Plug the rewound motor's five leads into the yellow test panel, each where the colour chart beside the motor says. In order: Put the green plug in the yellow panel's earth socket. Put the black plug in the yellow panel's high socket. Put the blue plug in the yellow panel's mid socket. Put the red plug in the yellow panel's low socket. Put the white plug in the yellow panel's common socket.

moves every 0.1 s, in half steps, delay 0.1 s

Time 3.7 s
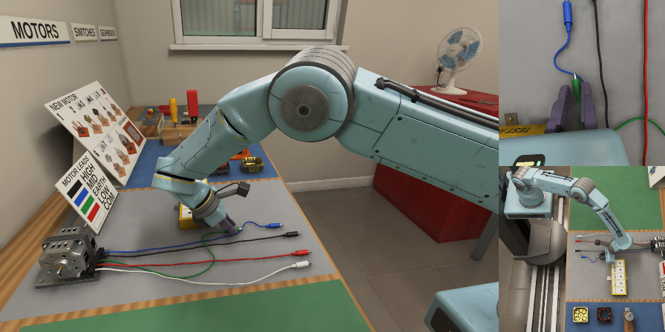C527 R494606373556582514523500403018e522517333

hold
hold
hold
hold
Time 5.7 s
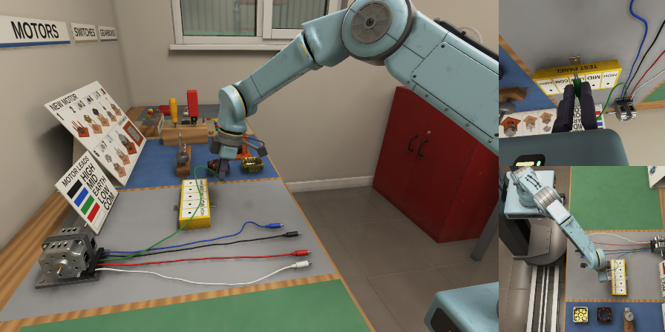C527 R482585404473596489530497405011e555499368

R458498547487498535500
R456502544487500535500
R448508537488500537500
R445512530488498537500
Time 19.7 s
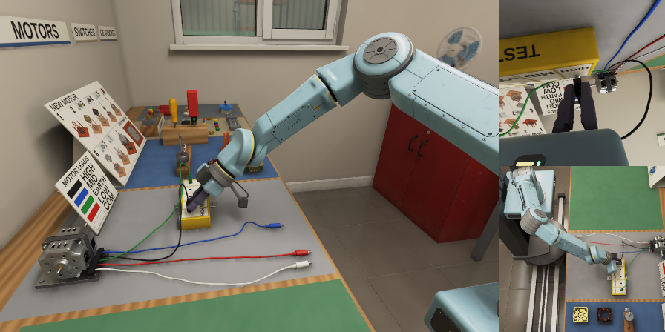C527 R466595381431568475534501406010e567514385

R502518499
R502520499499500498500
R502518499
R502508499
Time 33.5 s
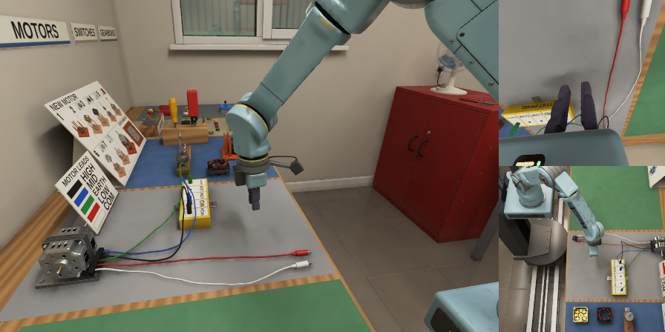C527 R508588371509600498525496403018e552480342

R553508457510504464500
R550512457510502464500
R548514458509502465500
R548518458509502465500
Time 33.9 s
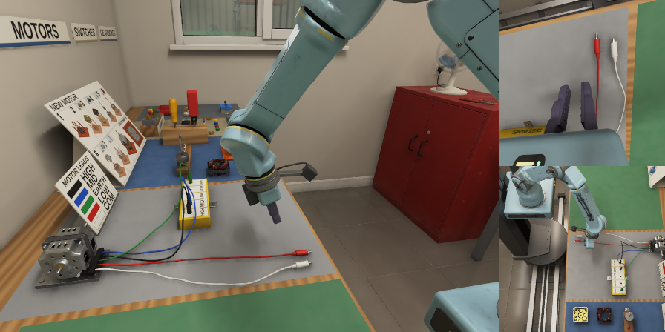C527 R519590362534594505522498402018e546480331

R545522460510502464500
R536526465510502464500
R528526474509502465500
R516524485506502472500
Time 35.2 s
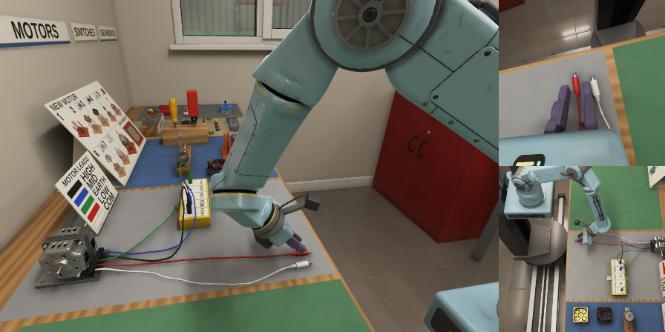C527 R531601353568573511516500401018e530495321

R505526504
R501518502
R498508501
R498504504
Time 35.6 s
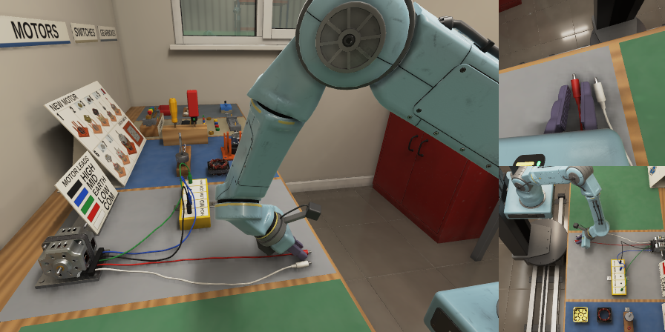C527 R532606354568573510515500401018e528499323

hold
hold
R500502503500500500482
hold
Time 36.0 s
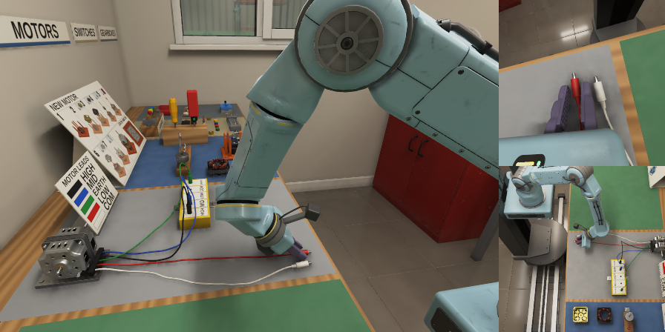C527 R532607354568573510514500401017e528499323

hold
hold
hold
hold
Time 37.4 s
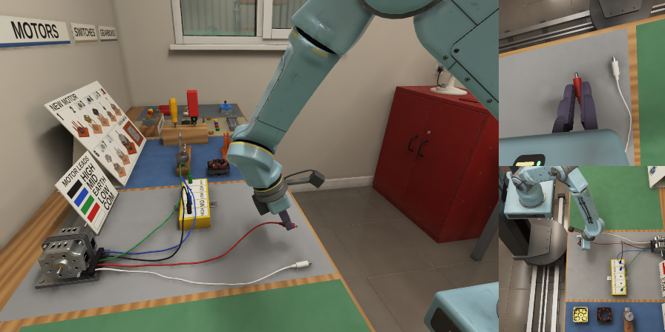C527 R523593365538592504519497402010e542483331

R443478554490496536500
R440482556490498536500
R439488555491498537500
R436492552491496537500
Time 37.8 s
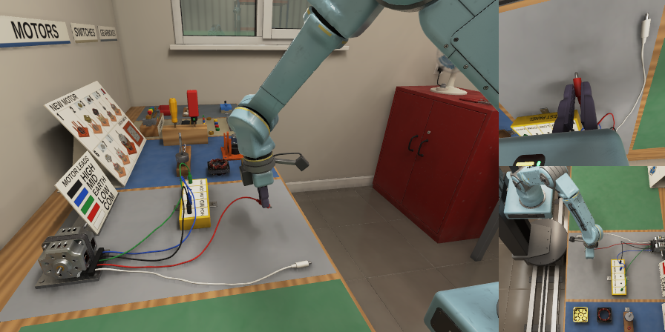C527 R510588377512599498523496403010e550481342

R435494550490496536500
R432496550490496536500
R431500548491496537500
R430502544491498537500
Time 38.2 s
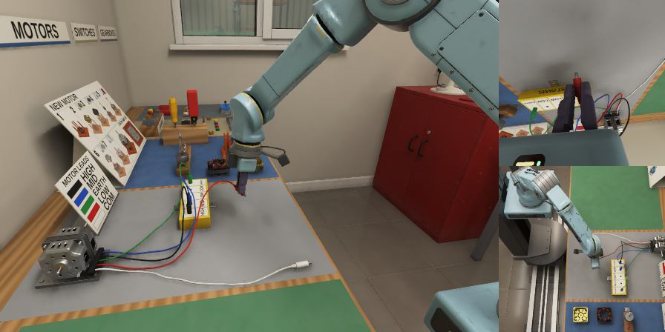C527 R496586388485598491527496404010e556485356

R426504542491498537500
R426506539491496537500
R423510534491496537500
R422514527490496536500
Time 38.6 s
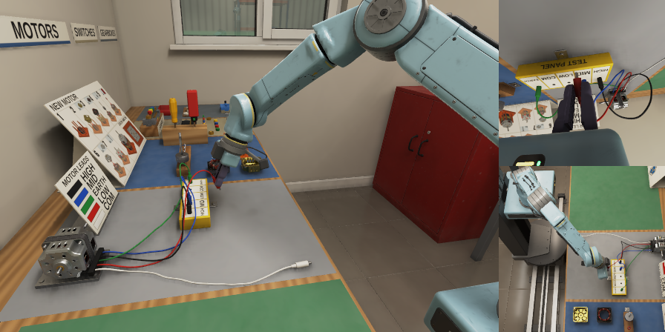C527 R480587398458590484531497405010e559496369

R430516514490496536500
R439516506490498536500
R456514499492498532500
R472512494494498522500
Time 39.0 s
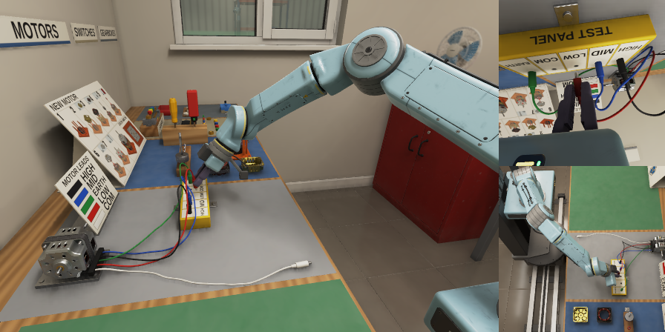C527 R466589401439576478534499406010e561511380

R485506494496500511500
R495504496
hold
hold
hold
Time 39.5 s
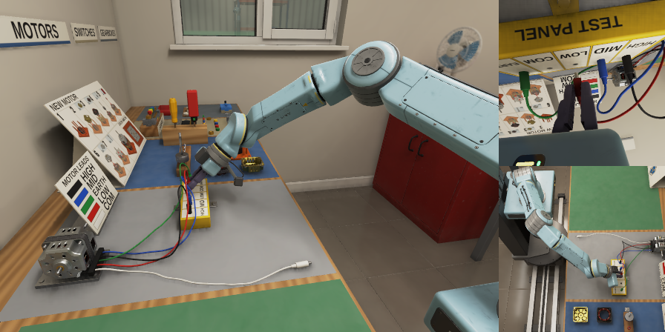C527 R462590400432569475534500406010e563517384

hold
R499502498
hold
R499502498
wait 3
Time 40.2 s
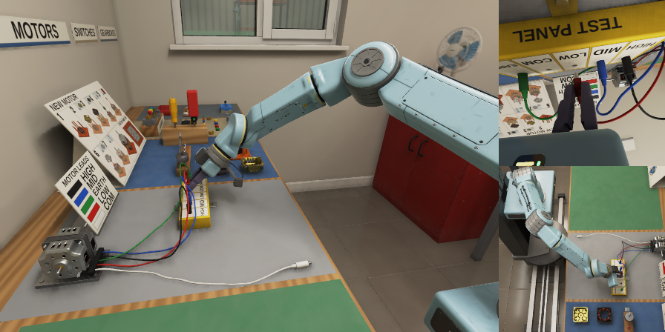C527 R462591400432569475534500406010e563517384

R503504500
R503510500
R500512500
R500512500
R500512500
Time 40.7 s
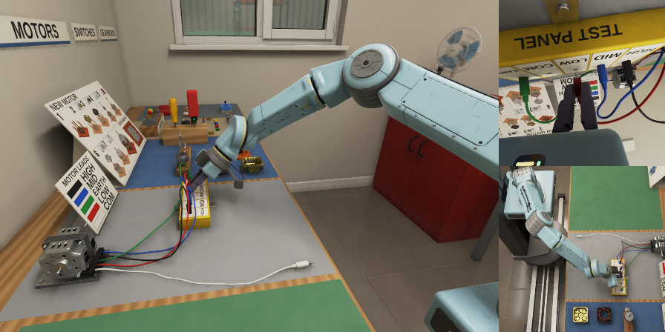C527 R463592400432569475534500406010e563518384

R500512500
hold
hold
hold
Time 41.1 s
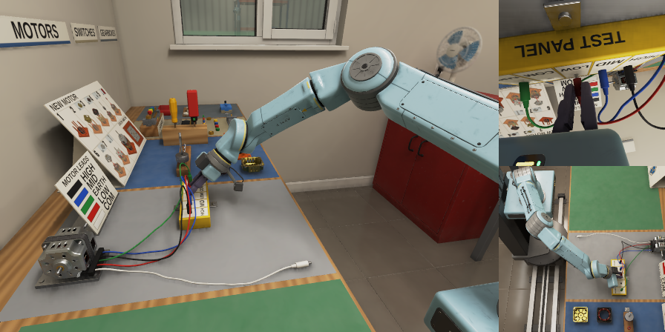C527 R462594400432569475534500406010e563520385

R502510499
R502514499
R502518499
R502520499
R502524499
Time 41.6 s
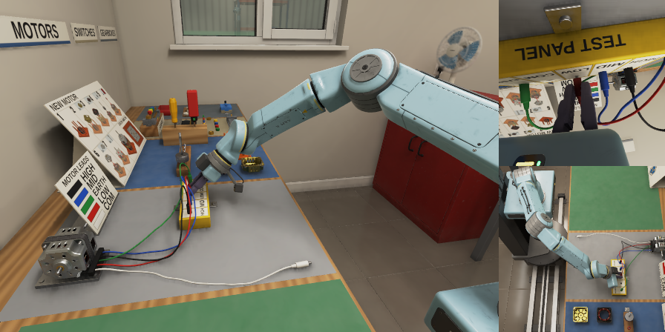C527 R462595400431568475534500406010e563521385

R502522499
R502508499500498497500
R502498499
R502496499
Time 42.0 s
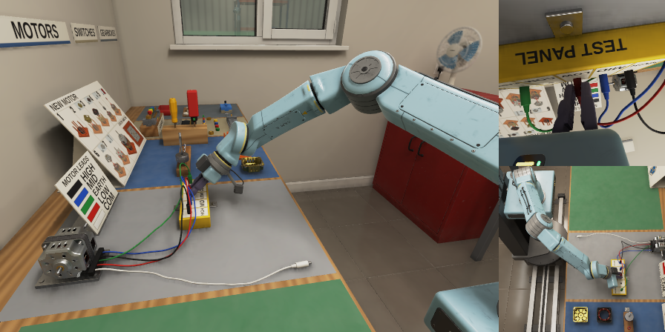C527 R462596400431568475534500406010e563521386

hold
hold
R502496499500500500510
R502496499500500500508
hold
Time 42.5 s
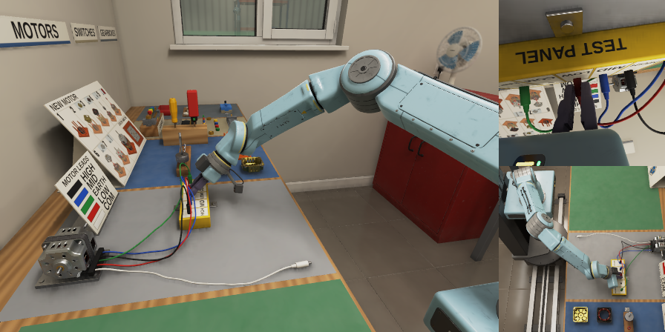C527 R462596400432569475535500406010e563521385

hold
hold
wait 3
R500500503
hold
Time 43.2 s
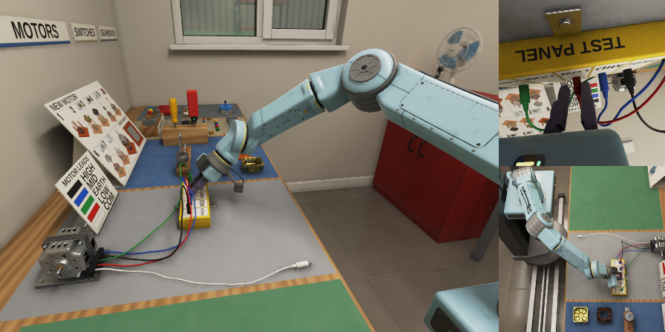C527 R463595400432569475535500406018e563520385

hold
R511492501502500496500
R524486499503502490500
R540480492505502481500
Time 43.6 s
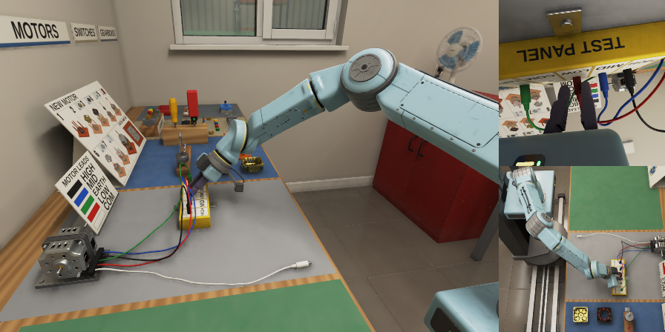C527 R464595400433570475535500406018e563519385

R552478485508500471500
R562476475510502467500
R567480466510502464500
R570484456511502461500
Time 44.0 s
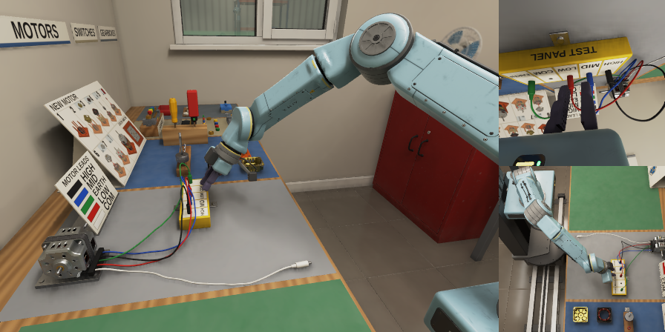C527 R474590397447582480533499406018e563504377

R569488449511502461500
R565492447512502463500
R563494447512502463500
R562496442511502461500
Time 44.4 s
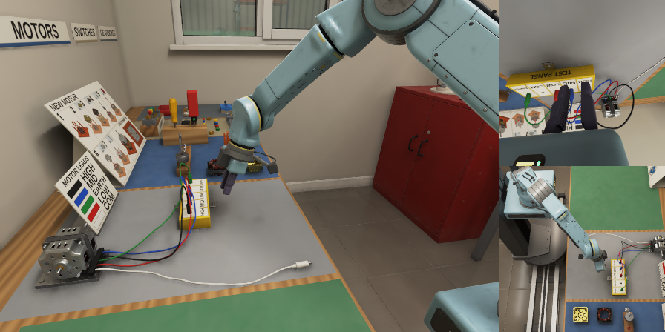C527 R490588387471595489531498405018e559488361

R560498441511502461500
R559502439511500461500
R558504438511500461500
R556504439512502460500
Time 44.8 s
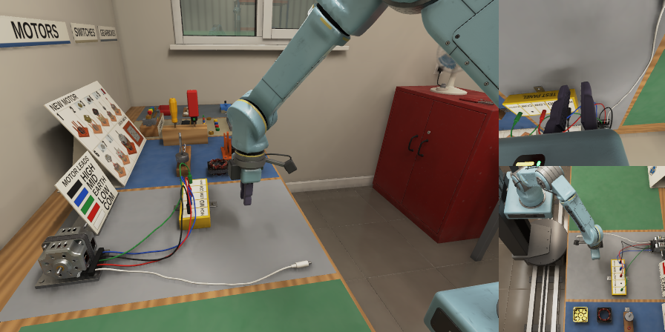C527 R503587374499600497529498404018e553480344

R555506437512502460500
R554510436512502463500
R554514436512502463500
R552516437511502461500
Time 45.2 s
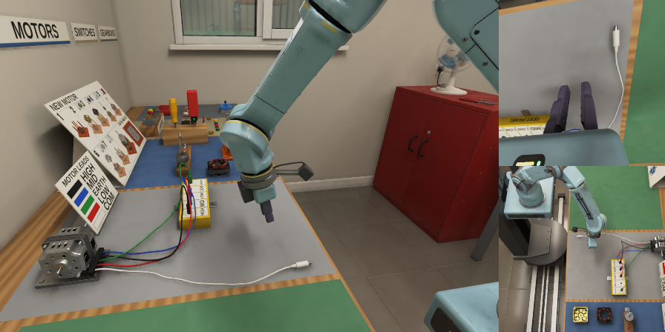C527 R515589361527596506526498404018e546478329

R549522439511502461500
R541526445512502460500
R533528457512502463500
R519526473508502471500
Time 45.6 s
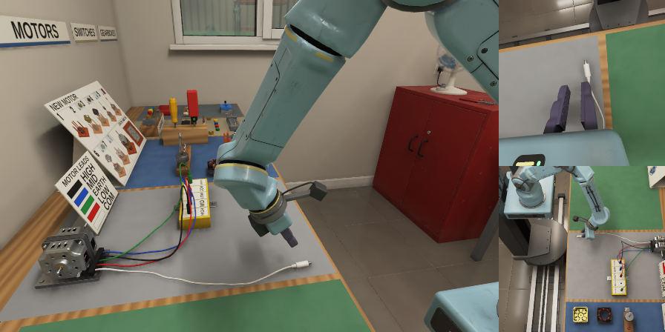C527 R526593348553584513524500403018e538484317

R510520487506500478500
R502512496503500488500
hold
hold
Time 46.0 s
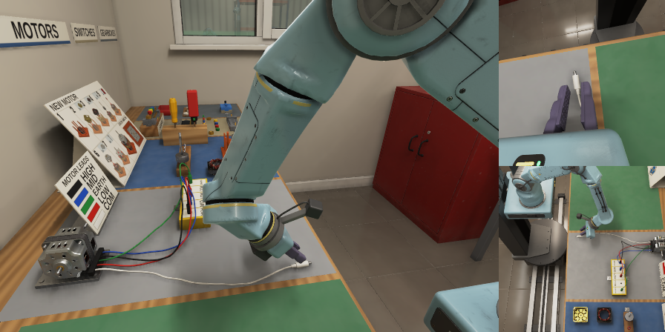C527 R529598344566573516524500403018e531491313

R508514507
R514526512
R514534512
R509534505
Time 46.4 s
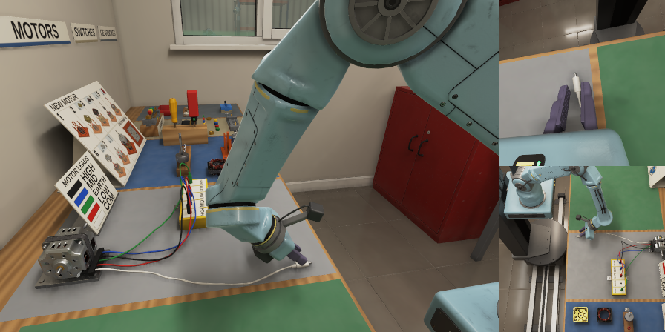C527 R530601345566573516524500403018e530493314

R504528502
R501518502
R500510503
R498504504
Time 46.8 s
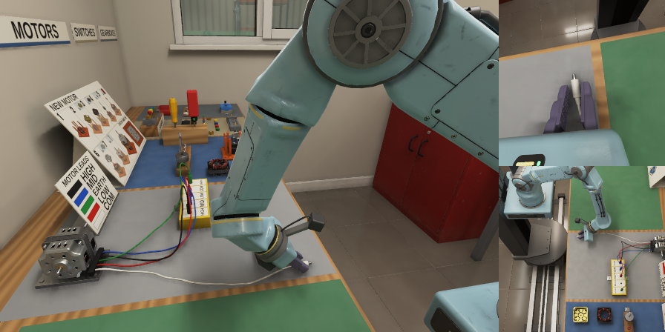C527 R531606346566573516524500403018e527497315

hold
hold
R500502503501500502482
hold
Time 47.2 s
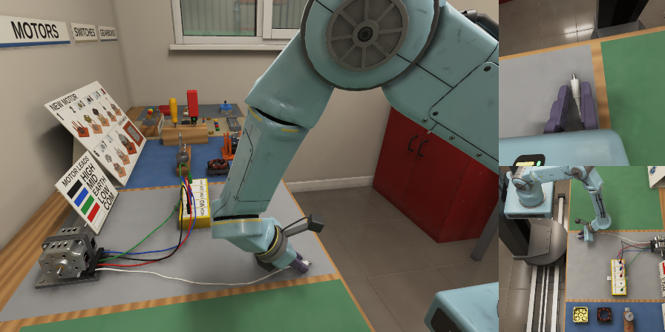C527 R531607346567573516523500403018e527498315

hold
hold
hold
R500502503
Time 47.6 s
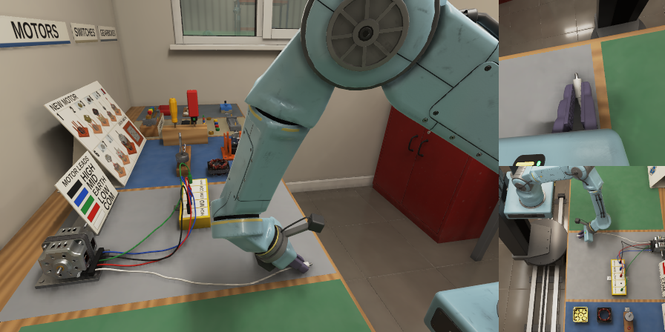C527 R531607346566573516523500403010e527498315

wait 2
R499486506498498507500
R497470512495498516500
R488456524492498526500
R476452538489498531500
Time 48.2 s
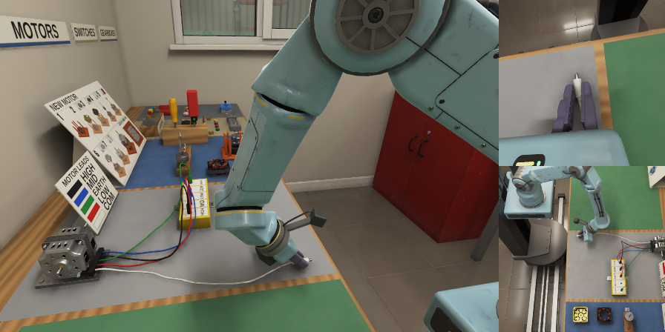C527 R531604348562577515524500403010e530493317

R463454554488498534500
R453460564490498536500
R448468570488498537500
R448476570490498536500
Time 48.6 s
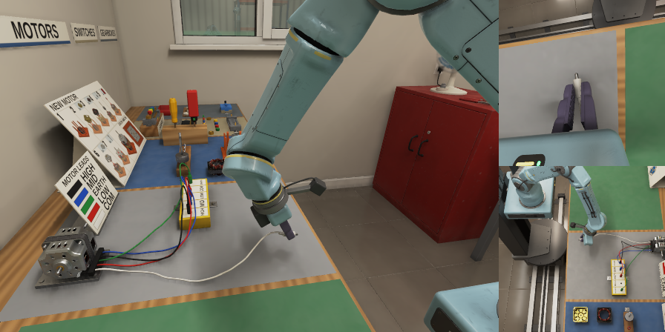C527 R523594359540591509526498403010e542482327

R444482571490498536500
R440484569490498536500
R441488571488498537500
R440490569488498537500
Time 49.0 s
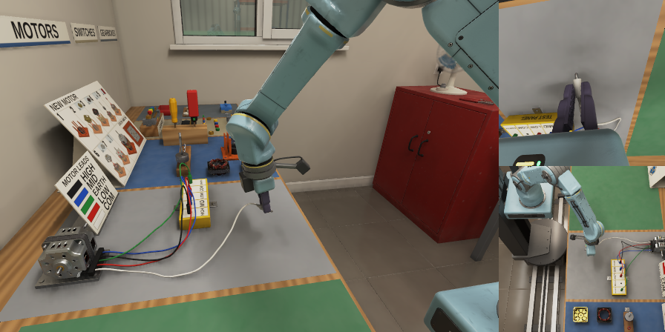C527 R511589374514599502528498404010e550480341

R436494567488498537500
R433496567488498537500
R432500565488500537500
R430502564488500537500
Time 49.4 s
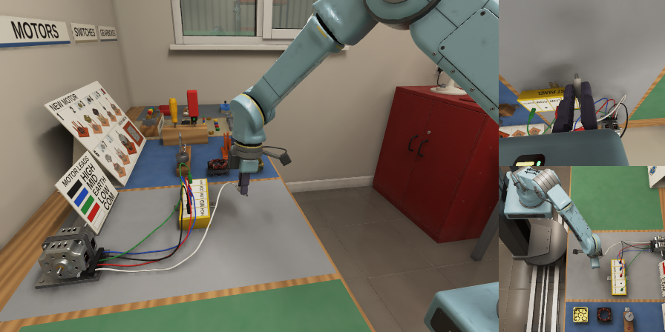C527 R497587389487599493531497405010e556486357

R427504559490498536500
R426506557490498536500
R422510550488498537500
R420514544488498537500
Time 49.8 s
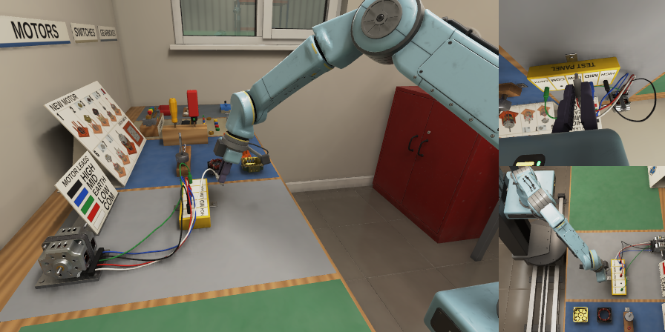C527 R481587403461591485532498405010e559499372

R425516527488498537500
R434518513488498537500
R452516504490500530500
R466512496493500520500
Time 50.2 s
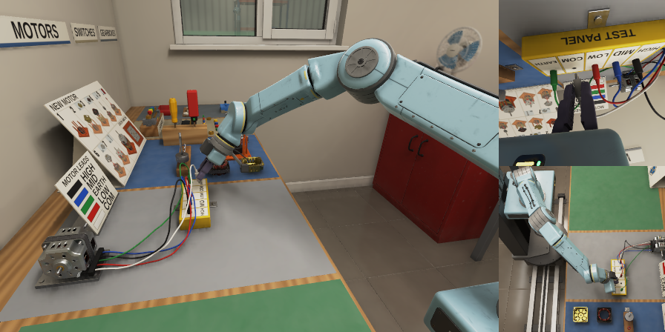C527 R465589410438575477535500406010e560518382

R482506493496500511500
R495504496
hold
hold
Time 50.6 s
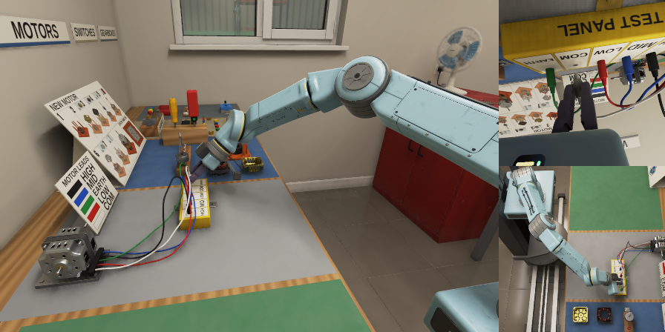C527 R461591410431568475534500406010e560524385

hold
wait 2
R499502498
hold
hold
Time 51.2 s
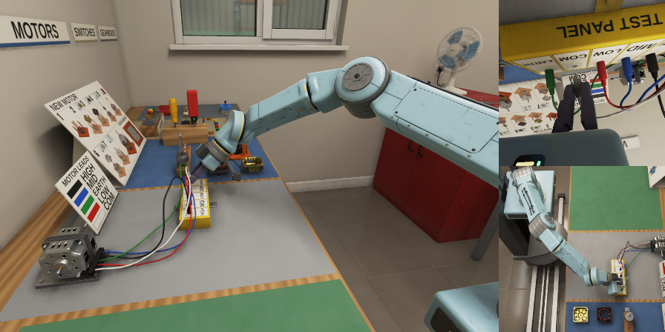C527 R461591409431568475535500406010e560524385

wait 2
R500504500
R500510500
R500512500
R500512500
